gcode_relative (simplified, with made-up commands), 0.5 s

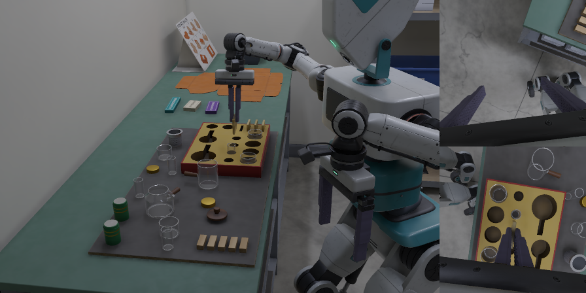R 317 -420 159, 9 16 -98, 89 -46 0, 7. L 366 369 189, 0 0 -100, 0 -100 0, 128. Base. Camera 863 1138 802, -27 -87 -41, -95 31 -3

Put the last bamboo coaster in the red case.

T1 G91 G1 X-54.6 Y-102.2 Z-19.4 A0.1 B0.2 C-0.5 S4.2
